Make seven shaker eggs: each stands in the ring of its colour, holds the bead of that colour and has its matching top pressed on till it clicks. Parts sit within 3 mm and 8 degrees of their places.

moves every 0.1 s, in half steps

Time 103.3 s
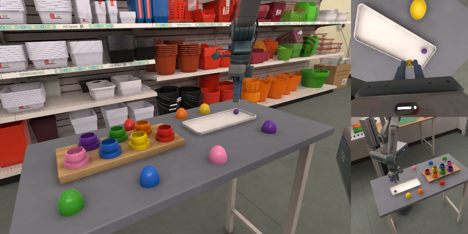C521 R550556434499600501545500589021e551445367

R412472441e470482438
R408488439e470490444
R408496437e470496448
R406500437e470500448
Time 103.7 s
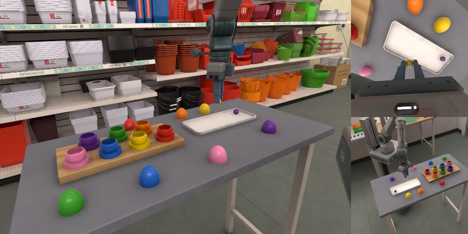C521 R531554421500600501545500589021e545442354

R406500437e470504450
R406500437e469506452
R406500437e471508454
R406502437e471510454
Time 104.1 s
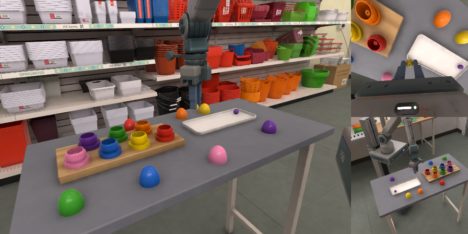C521 R511554408500600500545500589021e538443343

R408502437e471514456
R406500437e471516458
R406502437e471520458
R408506437e469524462
